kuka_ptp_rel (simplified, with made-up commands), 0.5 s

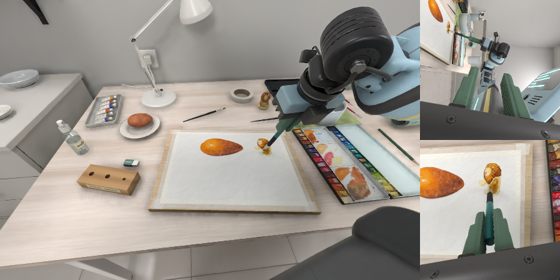R joints 112 66 -56 129 -98 105 69, 461 -316 166, 30 -6 -95, -19 -98 1, 11. L joints 91 107 -50 135 9 43 -12, 365 241 312, 26 -96 -6, -19 -11 98, 32. Torso joints 274. Base. Head -21 45. Camera 230 -29 437, 66 -25 -71, -36 -93 0

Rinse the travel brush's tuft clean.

R: PTP_REL {A1 0.33, A2 -1.80, A3 -0.09, A4 1.27, A5 0.20, A6 1.08, A7 2.83}
R: GRIP(0.0)
